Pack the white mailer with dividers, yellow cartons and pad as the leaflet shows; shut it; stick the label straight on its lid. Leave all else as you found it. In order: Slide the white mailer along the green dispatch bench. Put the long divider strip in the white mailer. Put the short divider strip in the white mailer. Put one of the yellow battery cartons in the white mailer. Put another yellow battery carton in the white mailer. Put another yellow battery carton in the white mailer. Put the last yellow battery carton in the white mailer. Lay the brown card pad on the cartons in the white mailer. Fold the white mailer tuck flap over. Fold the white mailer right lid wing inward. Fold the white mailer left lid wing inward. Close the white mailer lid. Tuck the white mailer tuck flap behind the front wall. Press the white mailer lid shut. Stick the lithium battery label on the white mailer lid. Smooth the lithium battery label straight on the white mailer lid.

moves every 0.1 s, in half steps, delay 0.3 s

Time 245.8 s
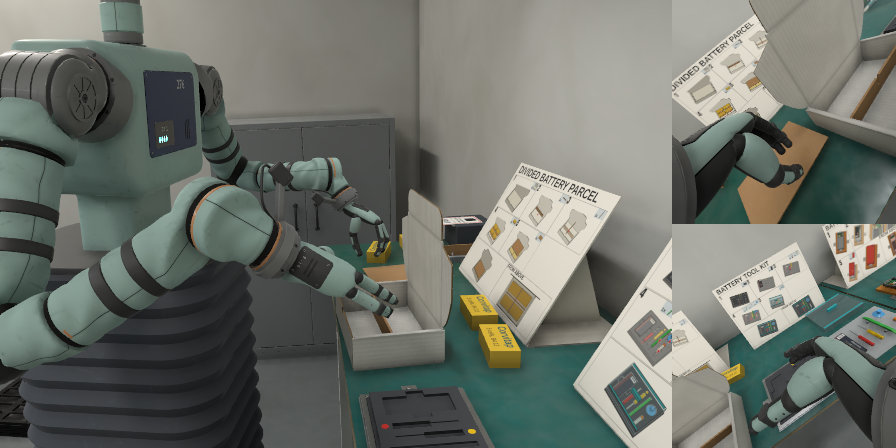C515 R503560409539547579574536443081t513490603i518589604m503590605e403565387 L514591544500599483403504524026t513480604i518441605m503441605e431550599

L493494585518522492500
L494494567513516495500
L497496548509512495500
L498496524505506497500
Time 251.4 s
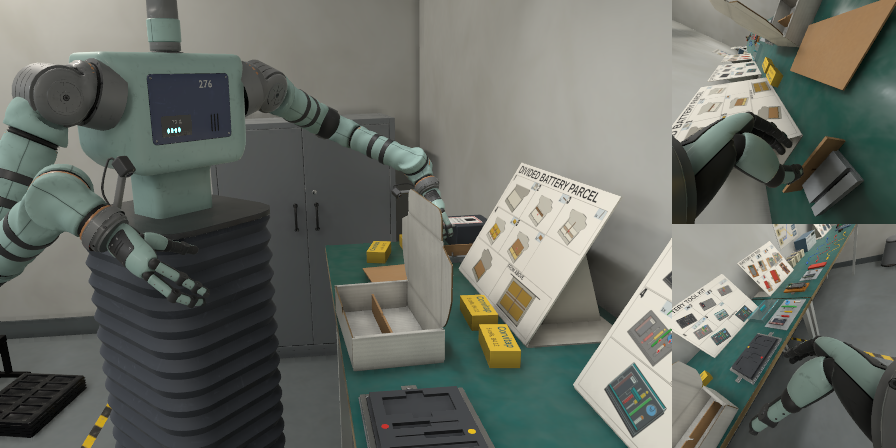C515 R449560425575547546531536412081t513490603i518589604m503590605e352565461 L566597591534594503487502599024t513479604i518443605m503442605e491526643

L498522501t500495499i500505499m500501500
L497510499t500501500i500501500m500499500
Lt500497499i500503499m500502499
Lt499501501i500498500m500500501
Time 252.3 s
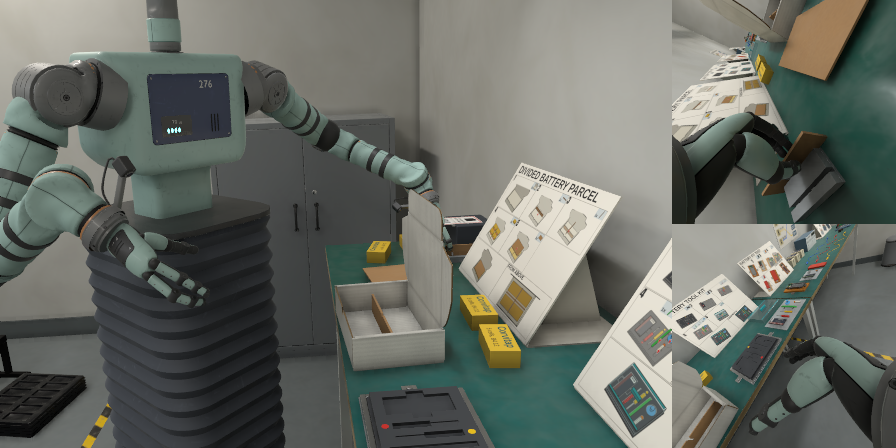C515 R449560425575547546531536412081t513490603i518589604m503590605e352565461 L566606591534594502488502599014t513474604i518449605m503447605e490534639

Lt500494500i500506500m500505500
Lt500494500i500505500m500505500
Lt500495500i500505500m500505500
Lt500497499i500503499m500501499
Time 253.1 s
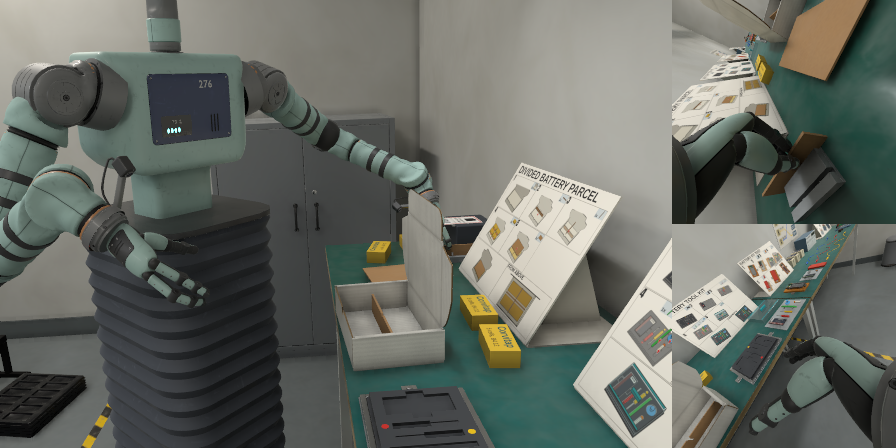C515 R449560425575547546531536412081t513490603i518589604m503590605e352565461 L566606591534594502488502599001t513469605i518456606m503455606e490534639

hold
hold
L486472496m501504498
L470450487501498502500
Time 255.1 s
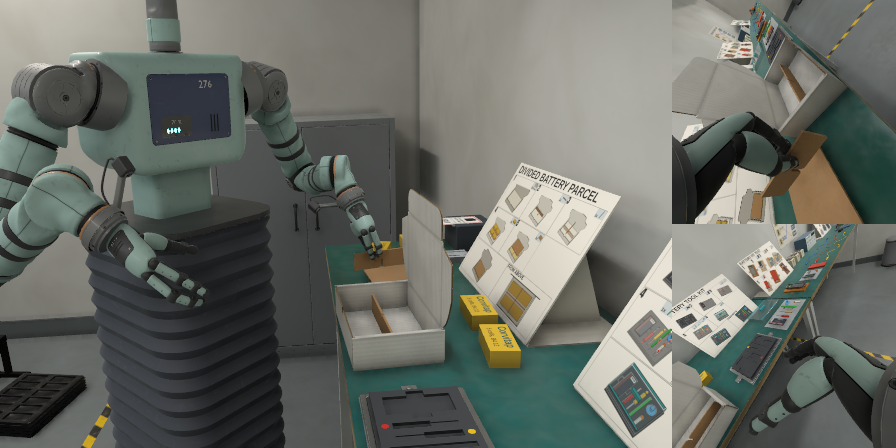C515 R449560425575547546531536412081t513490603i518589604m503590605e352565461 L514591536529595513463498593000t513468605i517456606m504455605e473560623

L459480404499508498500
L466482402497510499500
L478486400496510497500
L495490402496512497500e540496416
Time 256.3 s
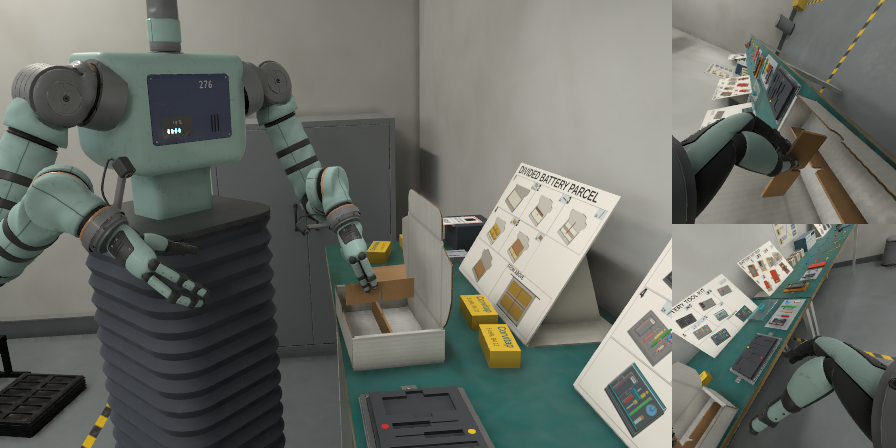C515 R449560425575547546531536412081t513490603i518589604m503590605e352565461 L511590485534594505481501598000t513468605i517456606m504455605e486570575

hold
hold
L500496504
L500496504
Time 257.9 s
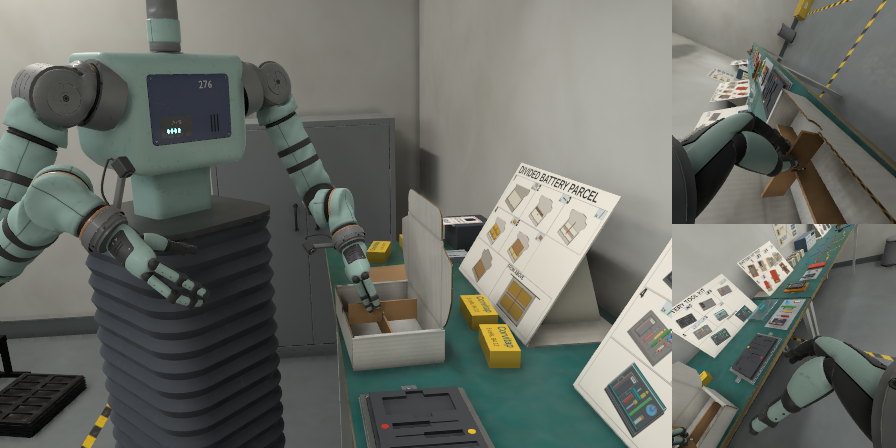C515 R449560425575547546531536412081t513490603i518589604m503590605e352565461 L511600486533594500485506599000t513468605i517456606m504455605e487569581

L499518503
L499510503
hold
hold
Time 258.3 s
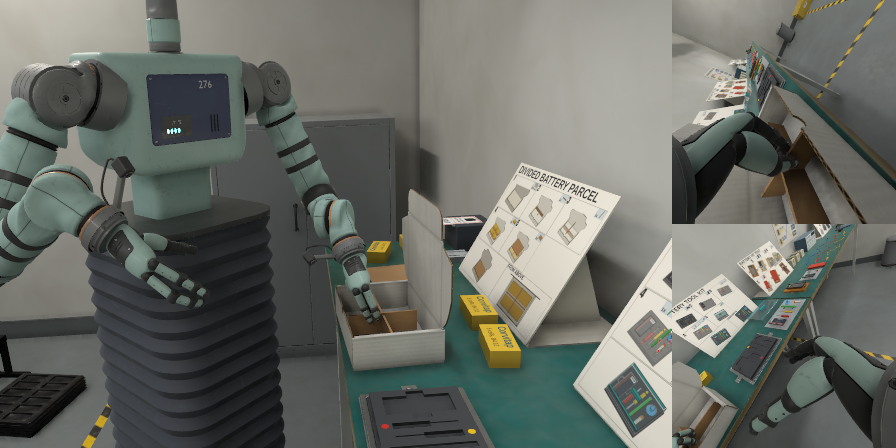C515 R449560425575547546531536412081t513490603i518589604m503590605e352565461 L511606486533594500485506599000t513468605i517456606m504455605e487569582

Lt503488496
L501498502
hold
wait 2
L499498503
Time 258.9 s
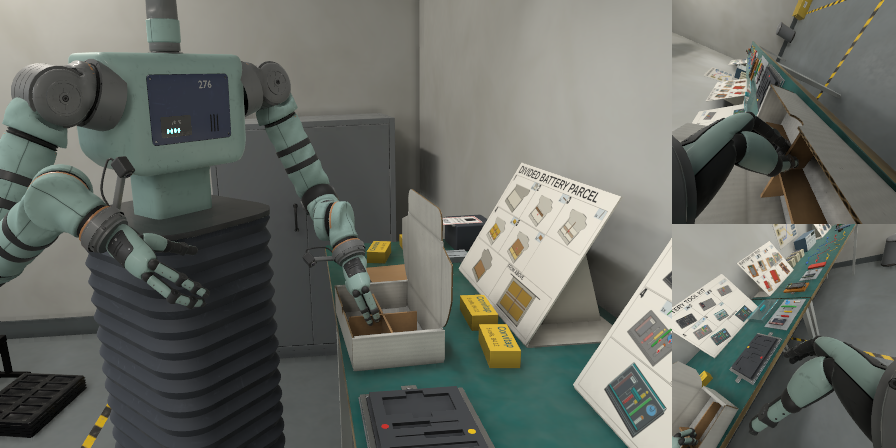C515 R449560425575547546531536412081t513490603i518589604m503590605e352565461 L511607486533594500485506599000t513468605i517456606m504455605e486569582

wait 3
Lm500503499
Lt501494499i500504499m500501500
Lt500501500i500499500m500500499
Lm500499500
L500498500t500502500i500498500m500498500
Lt500502500i500498500m500498500
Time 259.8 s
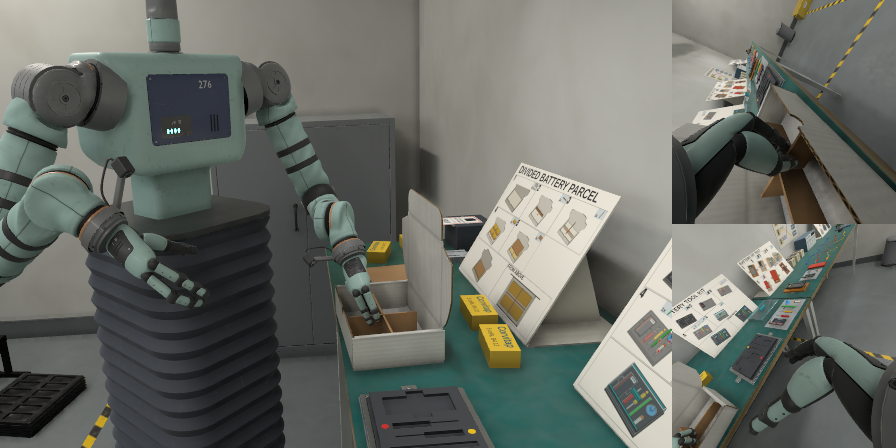C515 R449560425575547546531536412081t513490603i518589604m503590605e352565461 L511607486533594500485506599000t513468605i518456606m504454606e486569582

Lt500503500i500496500m500496500
L499496503t500505500i500493500m500494500
hold
hold
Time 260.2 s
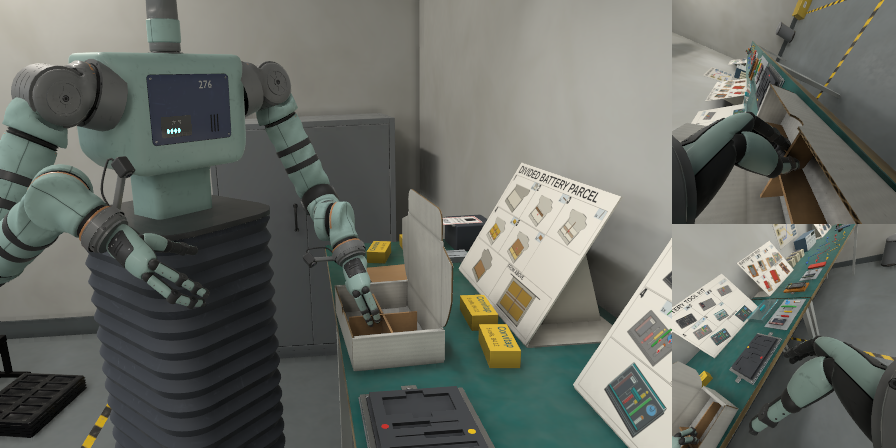C515 R449560425575547546531536412081t513490603i518589604m503590605e352565461 L511607486533594500485506599005t512470605i518454606m504452605e486569582

hold
hold
Lt501500500
hold
hold
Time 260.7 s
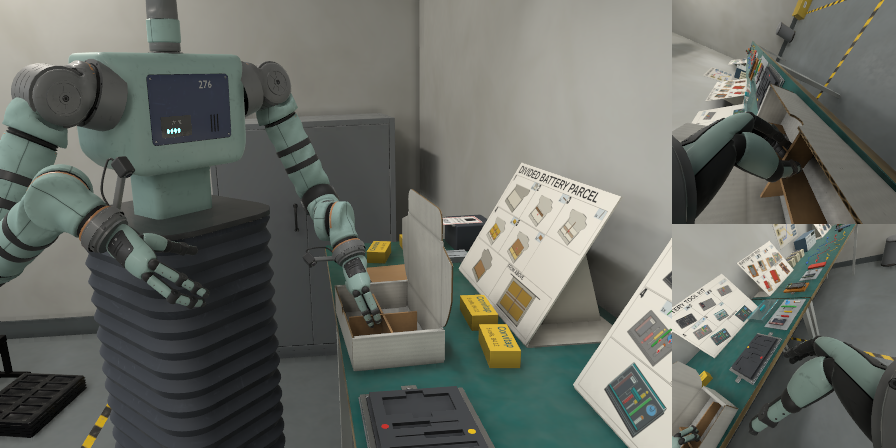C515 R449560425575547546531536412081t513490603i518589604m503590605e352565461 L511607486533594500485506599015t512475605i518447606m504447605e486569582

Le511496503
Le548478507
Le582456507
Le591444499
Le589436491
L499496503498502501500e581432482
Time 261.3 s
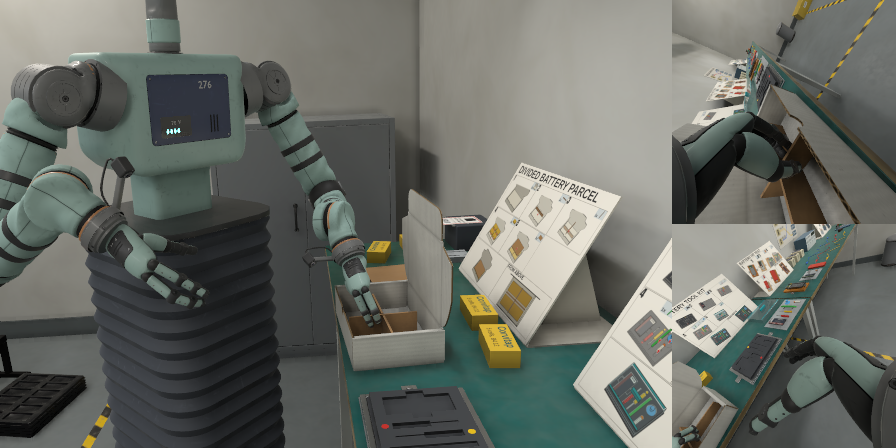C515 R449560425575547546531536412081t513490603i518589604m503590605e352565461 L511607486533594500485506599015t513475605i518447606m504447605e491567582

Le573430475
L501498502e565428465
Le551436464
L501496502
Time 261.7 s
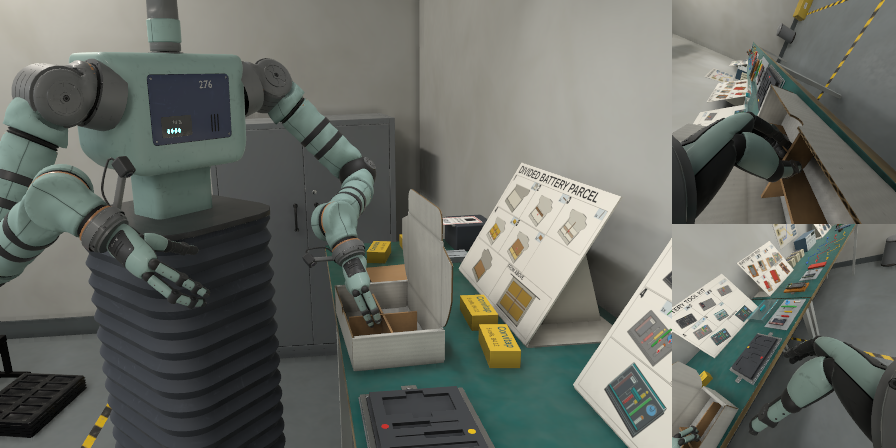C515 R449560425575547546531536412081t513490603i518589604m503590605e352565461 L511607486534594499485507599015t513475605i518447606m504447605e510554580

hold
hold
L495472507500498500500
L490448515501494502500e512482509
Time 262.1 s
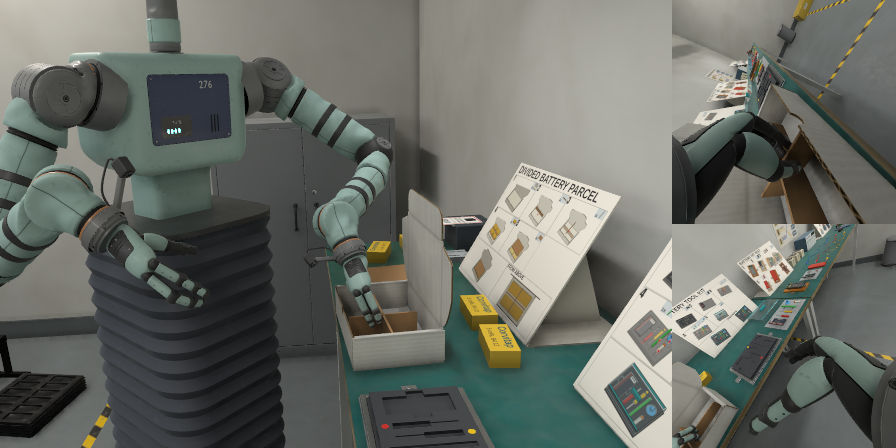C515 R449560425575547546531536412081t513490603i518589604m503590605e352565461 L512607486533594499485506599015t513475605i518447606m504447605e520542575

L487446530500484504500e509488520
L487452546498472505500e498502533
L491466558498466508500e491510542
L497480564498466508500e487512546
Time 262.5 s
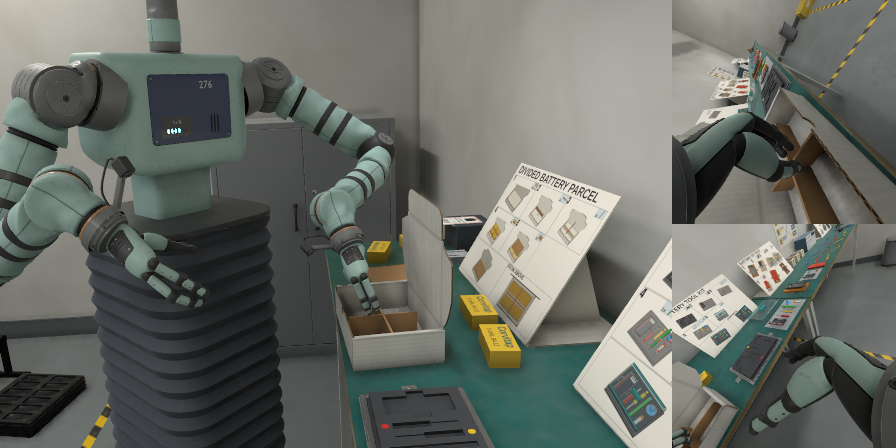C515 R449560425575547546531536412081t513490603i518589604m503590605e352565461 L510600488532595500482506598015t513475605i518447606m504447605e522540576

L502488565498464508500e486514549
L504492564497464506500e485512550
L506494563497466506500
L508496560495466507500
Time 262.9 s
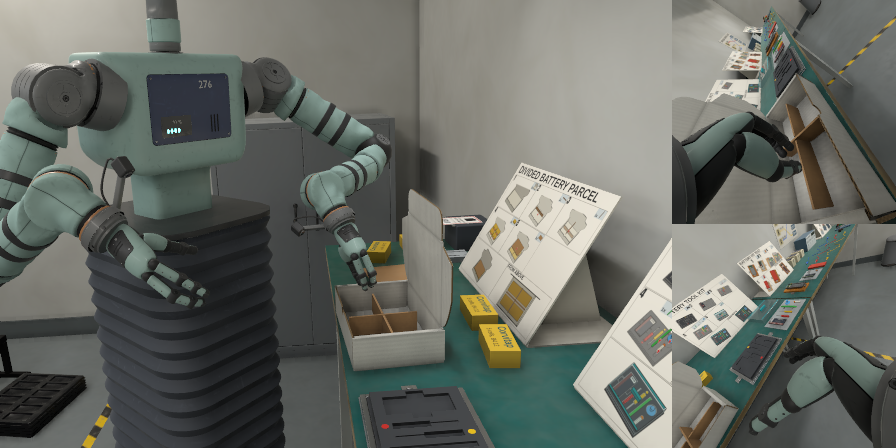C515 R449560425575547546531536412081t513490603i518589604m503590605e352565461 L509594501525597506457506590015t513475605i518447606m504447605e521541585

L508498560495464507500
L510498559494464506500
L510498559494466506500
L510500559494466506500e483496544
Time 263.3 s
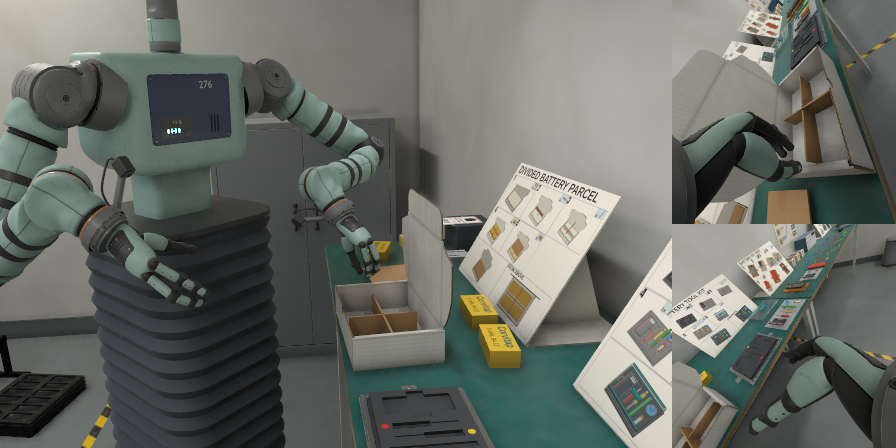C515 R449560425575547546531536412081t513490603i518589604m503590605e352565461 L510593513518598508437506577015t513475605i518447606m504447605e517543597

L509500557493466504500e482494542
L510500554493466504500e480494541
L511498556493466504500
L511500556492466502500
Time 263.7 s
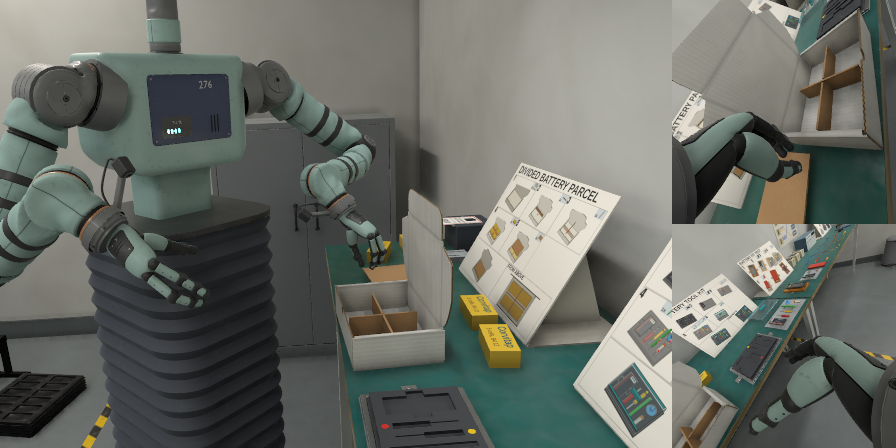C515 R449560425575547546531536412081t513490603i518589604m503590605e352565461 L513593528510599506416505554015t513475605i518447606m504447605e513543608

L511500556492466502500
L510500554492464502500
L512500553492464502500e481486536
L512500553491466500500e485480534
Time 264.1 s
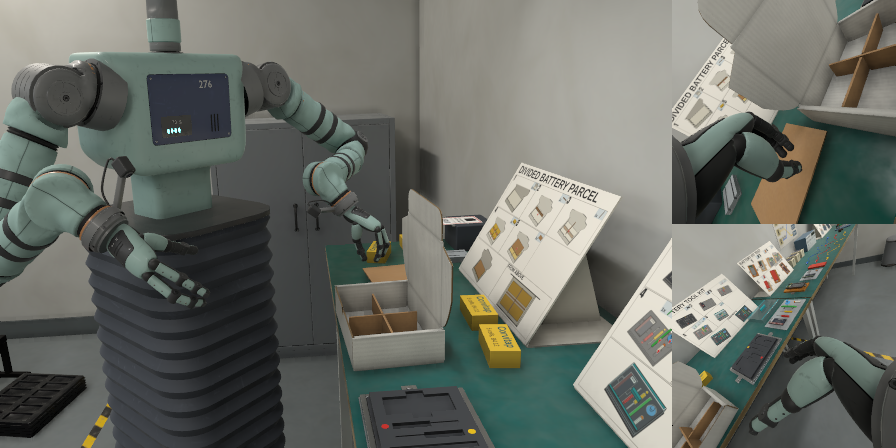C515 R449560425575547546531536412081t513490603i518589604m503590605e352565461 L515594540506600502405505530015t513475605i518447606m504447605e508541617

L512500553491466500500
L513500552491466500500
L513500552490466499500
L514500554490466499500e468490532
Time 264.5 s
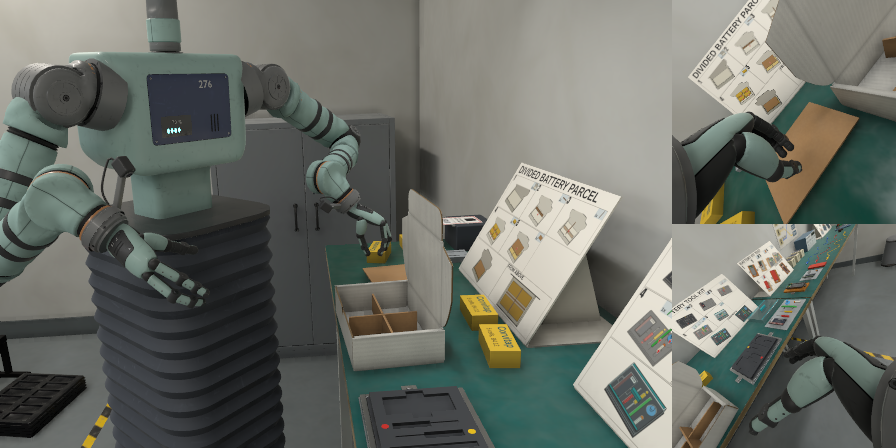C515 R449560425575547546531536412081t513490603i518589604m503590605e352565461 L518594552504600496400505503015t513475605i518447606m504447605e503538626

L514500554492466498500e459498533
L512500553492466498500e453504531
L512500553491464496500e448508529
L513500552491464496500e443512525
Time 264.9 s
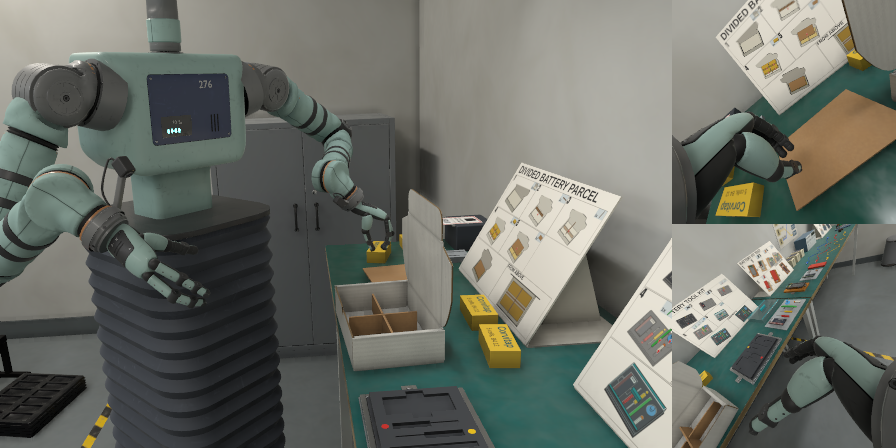C515 R449560425575547546531536412081t513490603i518589604m503590605e352565461 L521595563506599490403503476015t513475605i518447606m504447605e498534634

L513500552493466495500e437518522
L514502554493466495500e428528515
L514502554492466493500e423532509
L516500553493466492500e424536499
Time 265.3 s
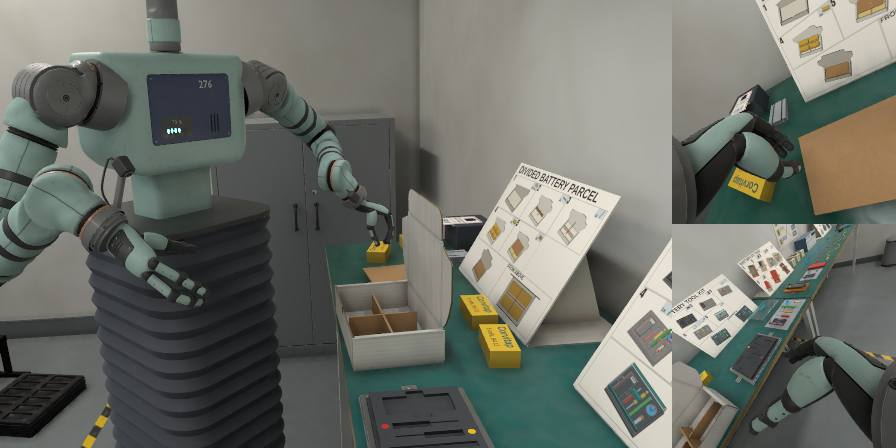C515 R449560425575547546531536412081t513490603i518589604m503590605e352565461 L525595575512598485413503451015t513475605i518447606m504447605e486535640

L516500553493466492500e426538491
L514500554493466492500e428540483
L516500553495466491500e432544474
L518500552495466491500e441546464
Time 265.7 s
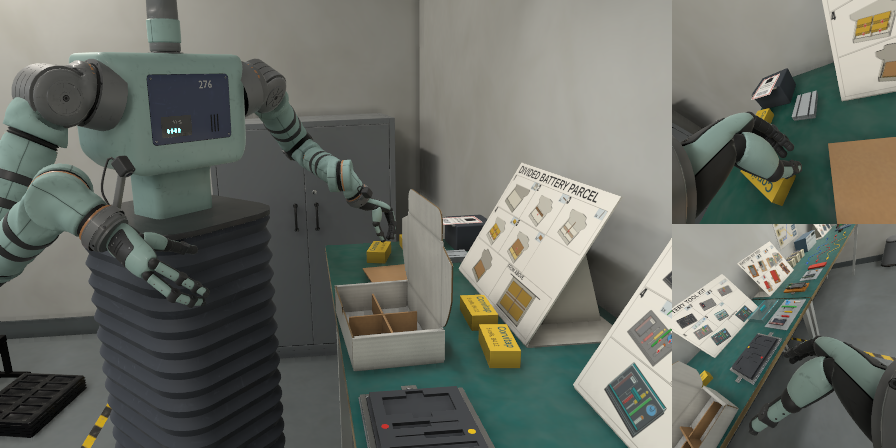C515 R449560425575547546531536412081t513490603i518589604m503590605e352565461 L529596587520596483429502429015t513475605i518447606m504447605e470541643

L517500555495464491500e453540465
L518502556495464491500e470530471
L522500554497466490500e477532467
L523500556497466490500e485532465
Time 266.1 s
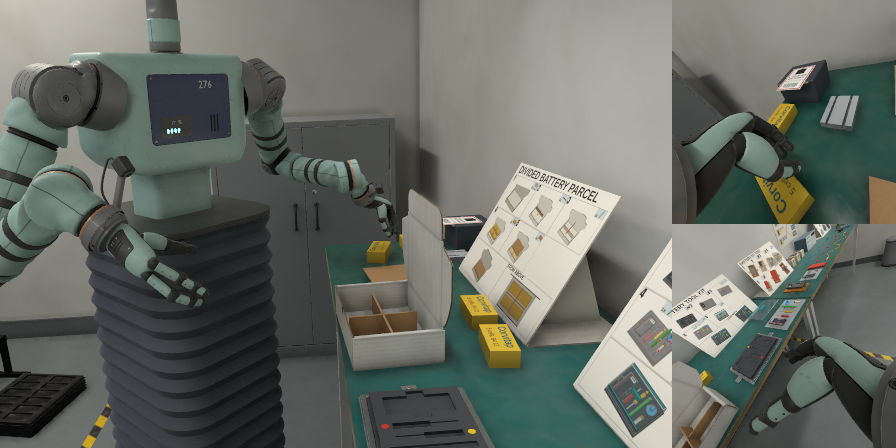C515 R449560425575547546531536412081t513490603i518589604m503590605e352565461 L533596600530594485451501413015t513475605i518447606m504447605e455550638

L523500558497466490500e495528466
L527500560499466489500e501530461
L531500558499466489500e513528463
L535500554500468491500e525528463
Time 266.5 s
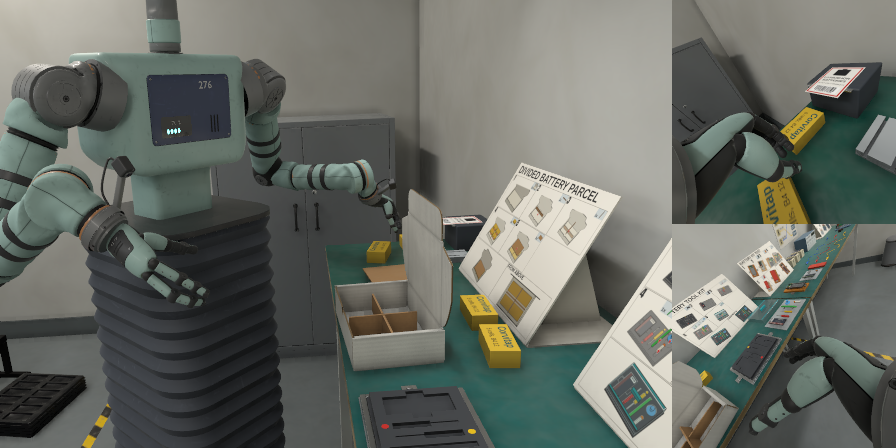C515 R449560425575547546531536412081t513490603i518589604m503590605e352565461 L538597614539591491476500403015t513475605i518447606m504447605e449556631

L536498539502474492500e529530458
L531498519502482495500e531522466
L519496505501490497500
L507496501501498497500
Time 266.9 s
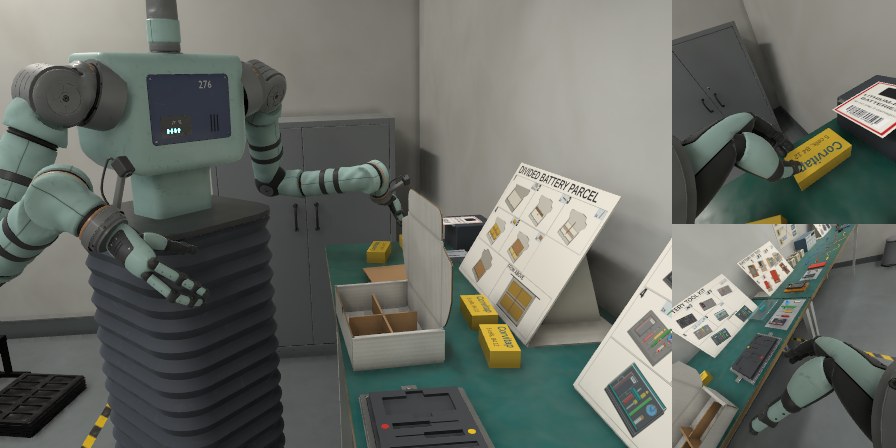C515 R449560425575547546531536412081t513490603i518589604m503590605e352565461 L545597627547588500501500400015t513475605i518447606m504447605e452562623

hold
hold
hold
hold
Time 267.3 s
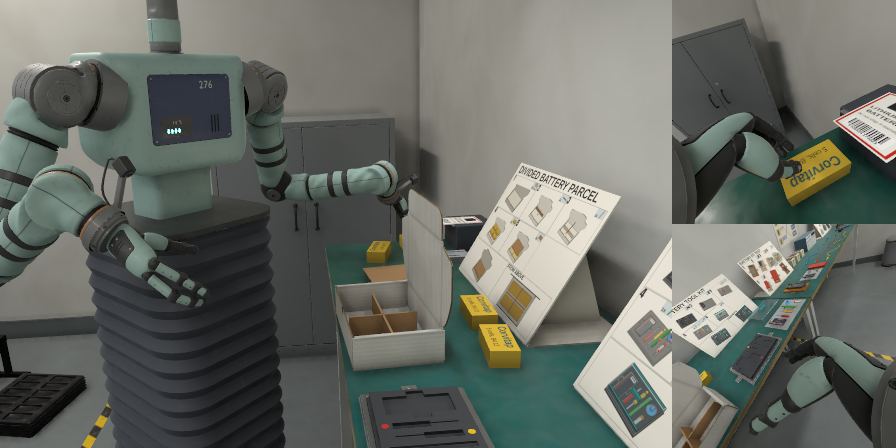C515 R449560425575547546531536412081t513490603i518589604m503590605e352565461 L548597629548587504507500400015t513475605i518447606m504447605e456565619

L501496497
L503496496
L501498497
hold
hold
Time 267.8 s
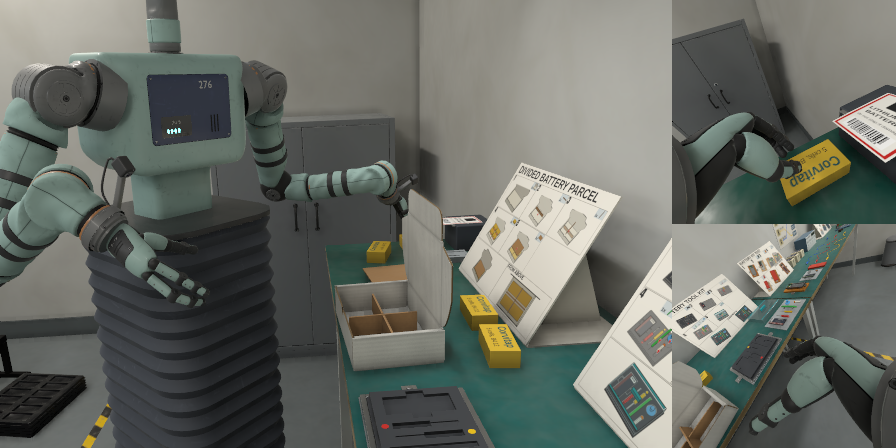C515 R449560425575547546531536412081t513490603i518589604m503590605e352565461 L548597629549587504507500400015t513475605i518447606m504447605e456565619

hold
Lt500503501i500495501m500503498
Lt500514502i499483502m500512488
Lt500527500i497471500m501515473
Lt500531498i496470497m502513464
Lt500524497i496480496m501505470
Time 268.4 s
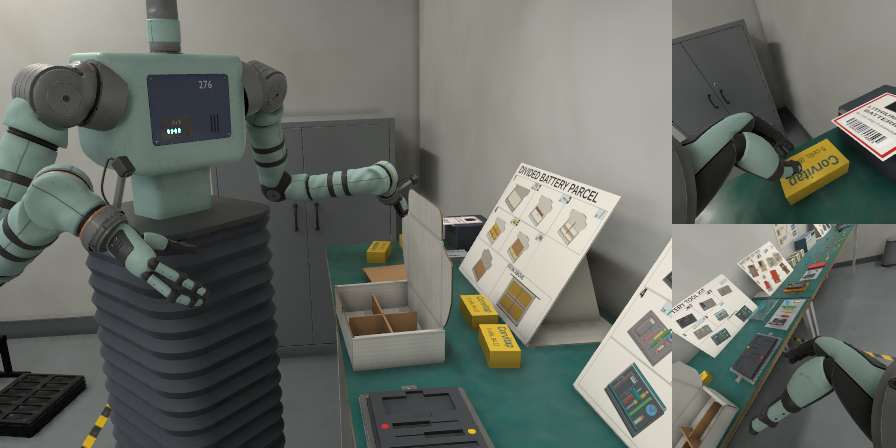C515 R449560425575547546531536412081t513490603i518589604m503590605e352565461 L548597628549587504507500400016t513475605i518446606m504447605e456565619

Lm500500484
Lm500500494
Lm500500498
L500498500t500494501i500503501
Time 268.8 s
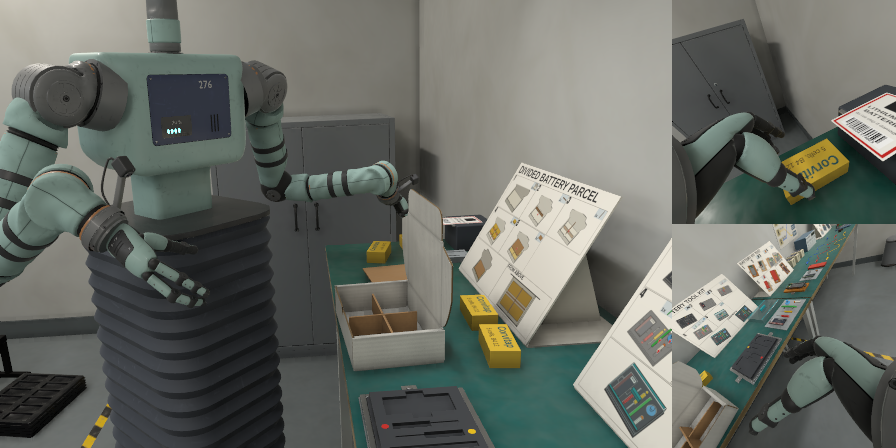C515 R449560425575547546531536412081t513490603i518589604m503590605e352565461 L548597628549587504507500400053t513505605i514414605m505464569e456565619

L504508500t500491501i500505501
L512518500
L514524501t500494500i500505500
L514526501t500495500i500506500
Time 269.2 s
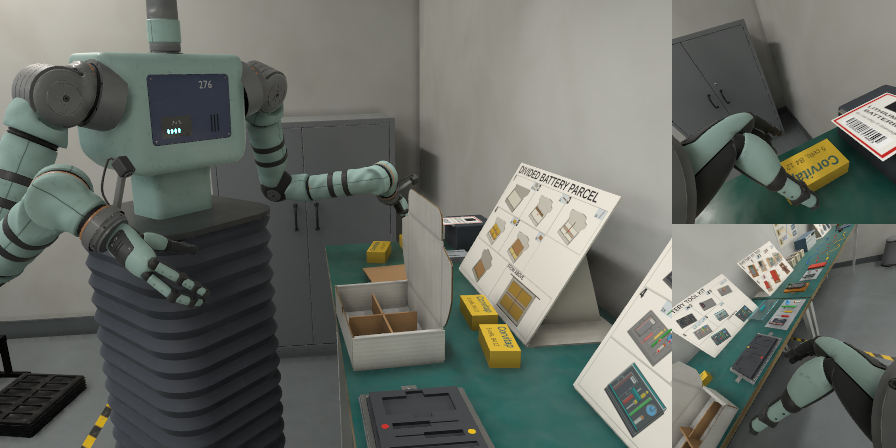C515 R449560425575547546531536412081t513490603i518589604m503590605e352565461 L548597628549587504507500400059t513509604i513412604m505463563e456565619

L514524501t500494500i500506500
L513522502t500494500i500506500
L510518501t500494500i500506500
L507514501t500495500i500506500
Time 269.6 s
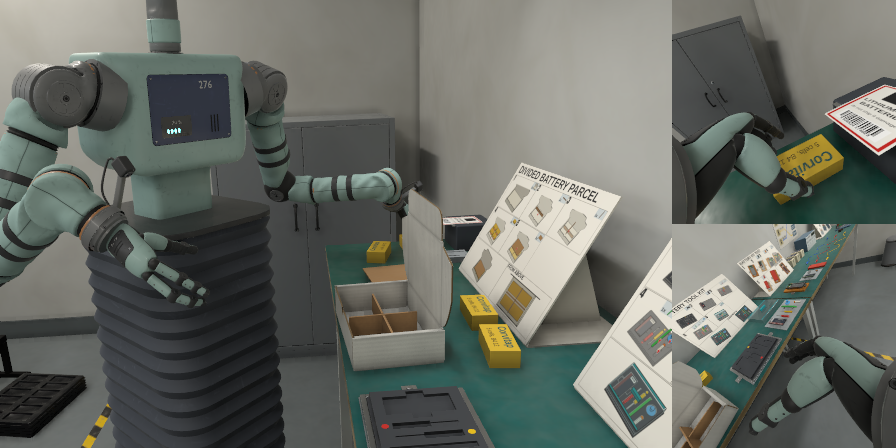C515 R449560425575547546531536412081t513490603i518589604m503590605e352565461 L551603628549587504507500400046t513500604i513419605m505463563e459566618

L504506500t500496500i500506500
Li500506500
Lt500497500i500501500
Lt500496500
